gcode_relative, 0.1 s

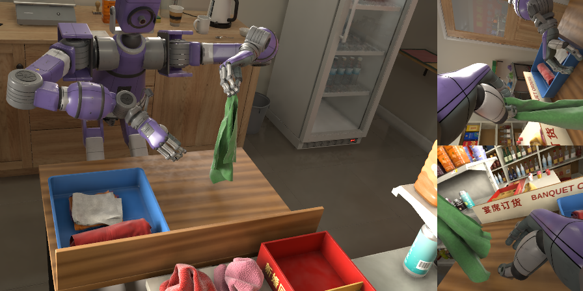R 498 74 150, 7 81 -59, 100 -8 1, 36, tips 15 21 124, 21 72 126, 4 72 125, -13 73 122. L 526 214 355, 73 -12 -68, -2 98 -19, 0, tips 16 -43 123, 21 -56 125, 5 -52 124, -12 -50 122. Base. Camera 1634 -404 927, -75 41 -52, 39 91 16

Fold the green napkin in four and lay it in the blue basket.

T1 G91 G1 X-0.1 Y4.8 Z-3.6 A1.6 B-0.1 C-1.2 S36.4
T2 G91 G1 X-0.6 Y0.4 Z-3.7 A2.0 B-2.4 C-1.3 S0.0
